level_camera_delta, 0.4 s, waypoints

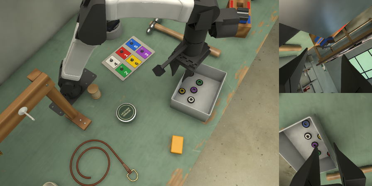R 88 595 346, -2 100 -4, -76 1 64, 34. L 255 557 717, 58 65 -49, 80 -56 21, 75. Camera 701, -5 90 44, 100 6 0

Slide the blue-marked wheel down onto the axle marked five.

R524523448511477500500
